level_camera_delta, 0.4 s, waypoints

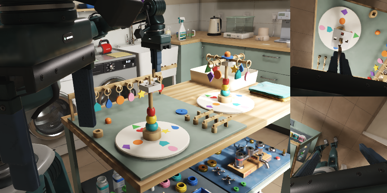R -94 135 247, 0 100 0, -23 0 -97, 110. L 30 230 933, 0 100 1, -59 0 80, 7. Base. Camera 1372, -2 34 94, 100 5 0

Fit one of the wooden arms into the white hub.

R500500500 L500519500500500500493 B500500500
